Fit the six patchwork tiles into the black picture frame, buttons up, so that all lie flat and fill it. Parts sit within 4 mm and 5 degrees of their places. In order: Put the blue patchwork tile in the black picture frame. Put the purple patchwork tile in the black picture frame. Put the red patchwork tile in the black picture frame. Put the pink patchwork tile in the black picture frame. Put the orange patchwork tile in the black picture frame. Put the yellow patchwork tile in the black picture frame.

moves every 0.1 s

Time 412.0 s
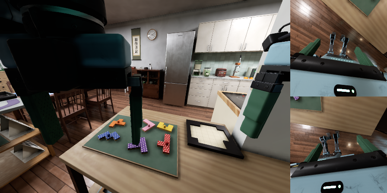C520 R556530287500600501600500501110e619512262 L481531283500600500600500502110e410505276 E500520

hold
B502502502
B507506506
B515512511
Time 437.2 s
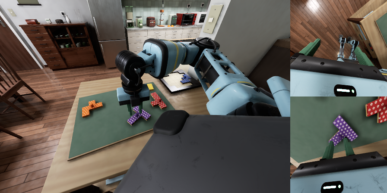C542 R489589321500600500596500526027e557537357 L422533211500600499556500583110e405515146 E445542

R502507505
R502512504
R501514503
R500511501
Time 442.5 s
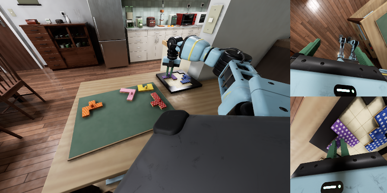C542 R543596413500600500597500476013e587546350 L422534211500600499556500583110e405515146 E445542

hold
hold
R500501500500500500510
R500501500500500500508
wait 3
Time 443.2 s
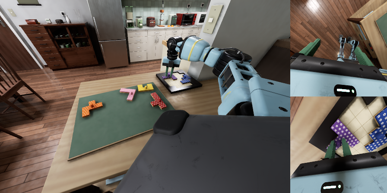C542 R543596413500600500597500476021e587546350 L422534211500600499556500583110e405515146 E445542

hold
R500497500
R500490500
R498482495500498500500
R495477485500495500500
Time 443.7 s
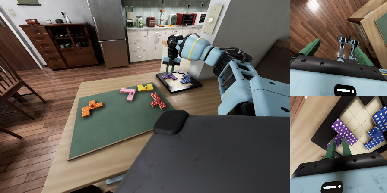C542 R543592412500600500597500477021e587546350 L422534211500600499556500583110e405515146 E445542

R490479471500490500500
R484487456500484500500
R481494446500478500503
R480498441499473500500
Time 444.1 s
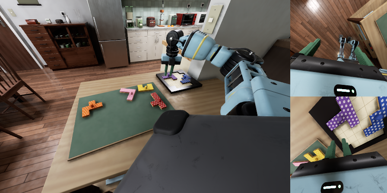C542 R536585395500600501600500500024e594546345 L422534211500600499556500583110e405515146 E445542

R479500440499471500500
R479501441499470500500
R479501441499470500505
R479501442499472500500
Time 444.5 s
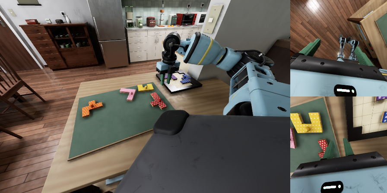C542 R528586369500600501590499543029e598545343 L422534211500600499556500583110e405515146 E445542

R480502446499476500500
R484505455499482500500
R488507467499487500500
R492509479499492500500
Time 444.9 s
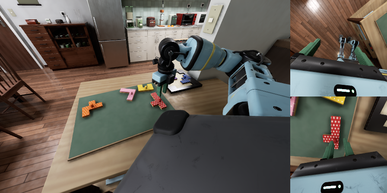C542 R521587350500600501574499567029e596545344 L422534211500600499556500583110e405515146 E445542

R496508489499496500503
R498504495
hold
R500500500
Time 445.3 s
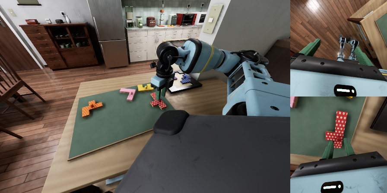C542 R520589347500600500572500570032e596545345 L422534211500600499556500583110e405515146 E445542

hold
hold
hold
R499505501500500500495
R499511502
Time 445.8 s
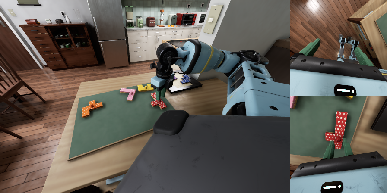C542 R519591347500600500572500570027e596545345 L422534211500600499556500583110e405515146 E445542

R499513501
R499512501
R500509500
R500505500
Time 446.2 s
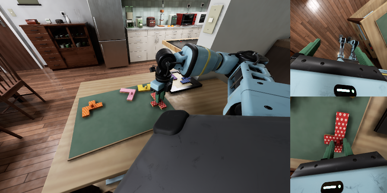C542 R519595347500600500572500570027e596546344 L422534211500600499556500583110e405515146 E445542

R500503500
R500502500500500500472
hold
hold
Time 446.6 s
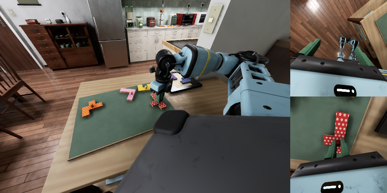C542 R519596347500600500572500570014e596546344 L422534211500600499556500583110e405515146 E445542

hold
R500499500
R500493500
R500485501
R503476504500502500500
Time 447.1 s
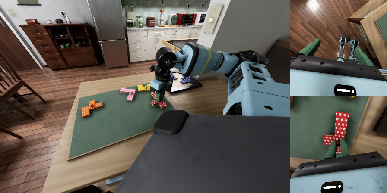C542 R519593347500600500572500570013e596545344 L422534211500600499556500583110e405515146 E445542

R509470508500506500500
R518474516500516500500
R526483523500525500500
R528491526500530500500
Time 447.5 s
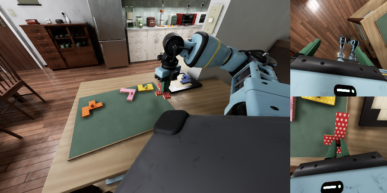C542 R526582354500600500586500551013e601544341 L422534211500600499556500583110e405515146 E445542

R527497525500531500500e516502487
R526499523500531499500
R525500522500531499500
R524501522500531500500
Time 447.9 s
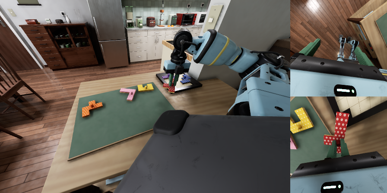C542 R538581364500600500600500506013e607545336 L422534211500600499556500583110e405515146 E445542

R524500522500530500500
R525500522500530500500
R525500523500531500500e508501492
R526501524500531499500e505503495
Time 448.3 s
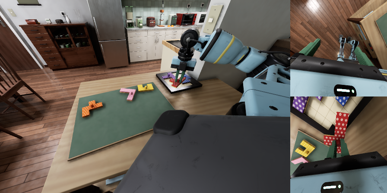C542 R549582374500600500592500461013e611544332 L422534211500600499556500583110e405515146 E445542

R526503524500529499500
R524506522501525500500
R521508518501520500500
R514511512500514500500
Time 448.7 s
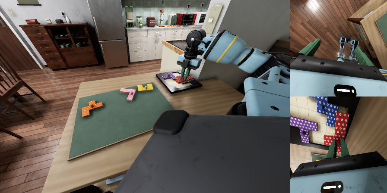C542 R559584384500600500570500429013e612544330 L422534211500600499556500583110e405515146 E445542

R507512507500509500500
R502507503
hold
hold
R500501499
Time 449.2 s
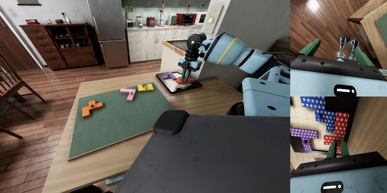C542 R561587386500600500564500423013e613544330 L422534211500600499556500583110e405515146 E445542

R500503500
R499505500
R499505500
R500505500
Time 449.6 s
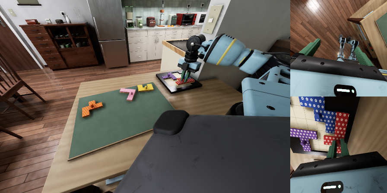C542 R561589385500600500564500424013e613544329 L422534211500600499556500583110e405515146 E445542

R500506500
R500506500
R500505500
R500505499
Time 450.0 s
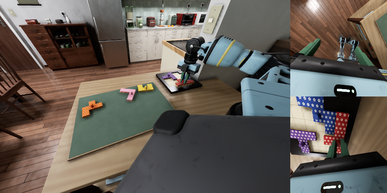C542 R561591386500600500565500424013e613544329 L422534211500600499556500583110e405515146 E445542

R500506499
R500506500
R500505501
R500505500e500503500
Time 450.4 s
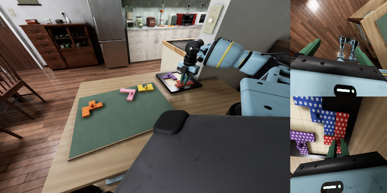C542 R561594385500600500565500424013e613544329 L422534211500600499556500583110e405515146 E445542

R500505500e501504499
R500504500
R500502500
hold
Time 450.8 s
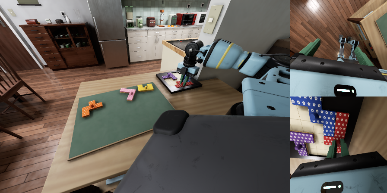C542 R561595385500600500565500424013e613544329 L422534211500600499556500583110e405515146 E445542

hold
R500501500500500500510
R500501500500500500508
hold
hold
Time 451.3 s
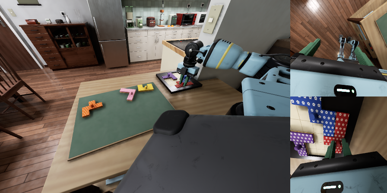C542 R561596385500600500565500424021e613544329 L422534211500600499556500583110e405515146 E445542

R500496500
R500489500
R494482498500499500500
R483477495500496500500
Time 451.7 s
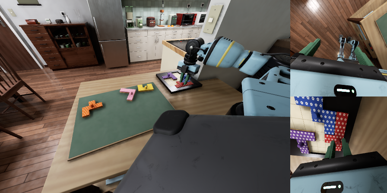C542 R560591385500600500565500424021e613544329 L422534211500600499556500583110e405515146 E445542

R468479491500491499500
R453487487500485499500
R444495485500480500503
R440499484500476500500
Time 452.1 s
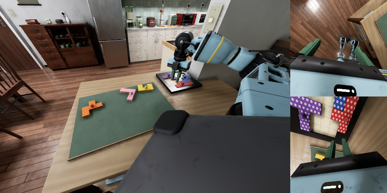C542 R542585380500600500579500439021e604544338 L422534211500600499556500583110e405515146 E445542

R439500483500474500504
R440500483500474500500
R439500483500473500500
R439500483499473501500e452502525
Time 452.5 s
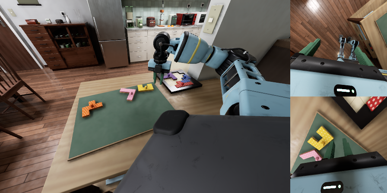C542 R515585372501600501597499475025e586546350 L422534211500600499556500583110e405515146 E445542

R439500483499474501504
R441500484500476500500
R447502485500480500500
R454504487500484501500
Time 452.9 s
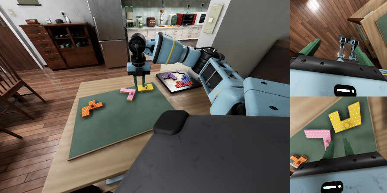C542 R489586365501600500599499511029e564547357 L422534211500600499556500583110e405515146 E445542

R466507490501489501500
R479509494501493501500
R490508497500496500503
hold
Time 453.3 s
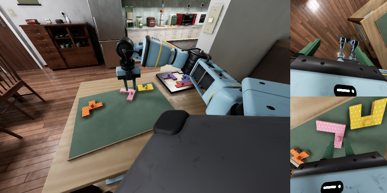C542 R479589362500600500597499523032e554548358 L422534211500600499556500583110e405515146 E445542

R499501500
hold
hold
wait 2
R501506500500500500495
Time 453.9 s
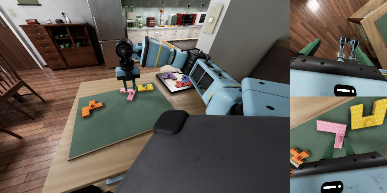C542 R478589362500600500597500524032e554548358 L422534211500600499556500583110e405515146 E445542

R502511500
R503513501
R502513501
R501510500
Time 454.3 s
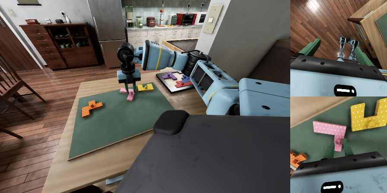C542 R479594362501600500597499524027e555550358 L422534211500600499556500583110e405515146 E445542

R500506500e502498500
R500503500
R500501500500501501472
R500501500
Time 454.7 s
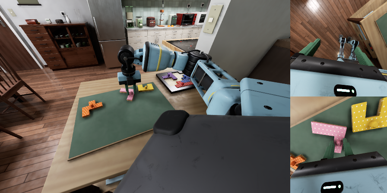C542 R479596362500600500597500523022e556549358 L422534211500600499556500583110e405515146 E445542

R500501500500500500500
hold
R500499500
R500494500
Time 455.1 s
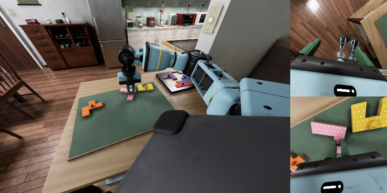C542 R479596362500600500597500523013e556549358 L422534211500600499556500583110e405515146 E445542

R500486500
R503476501
R508470504500502500500
R524473512500508500500
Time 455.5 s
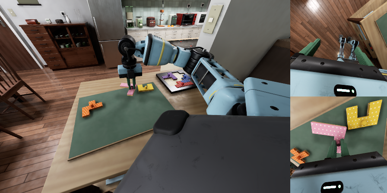C542 R482585363500600500598500521013e556547358 L422534211500600499556500583110e405515146 E445542

R539480520500513500500
R549490524500518500500
R552496526500520500500
R553500526499522499500
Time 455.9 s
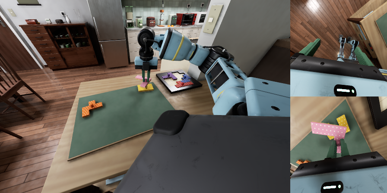C542 R504581374500600500600500493013e573546355 L422534211500600499556500583110e405515146 E445542

R552500526499523499500
R552500526500524500500
R553500526501525500500
R553500526500524500500
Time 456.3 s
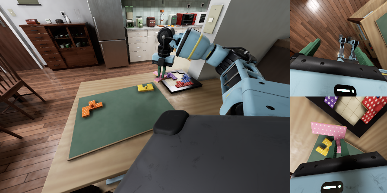C542 R526581386500600500591500458013e589545348 L422534211500600499556500583110e405515146 E445542

R552500526500523500500
R551501526500522499500
R548503524500519499500
R542506521501515500500e514502491
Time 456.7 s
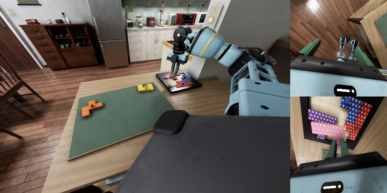C542 R548582397500600499573500432013e599544342 L422534211500600499556500583110e405515146 E445542

R533509516501511500500
R519511510500507500500
R509512504500504499500
R503508501
